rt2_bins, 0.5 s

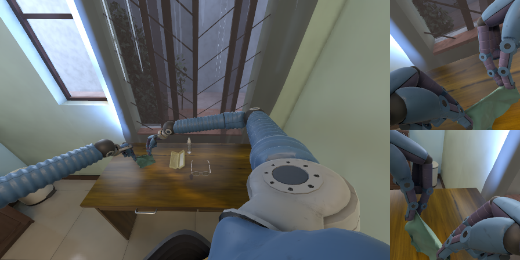R 707 -276 134, -10 51 -85, 99 15 -2, 0, tips 16 33 144, 15 47 143, 7 37 67, -9 35 58. L 728 -184 136, -16 -26 -95, -90 43 3, 0, tips 16 -35 144, 15 -48 144, 7 -37 71, -9 -36 57. Camera 62 -66 768, 58 -57 -59, -70 -72 0

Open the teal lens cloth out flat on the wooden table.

0 102 134 108 122 120 152 255 128 128 128 128 128 128 128 128 128 128 128 128 102 135 108 126 121 125 254 128 128 128 128 128 128 128 128 128 128 128 128
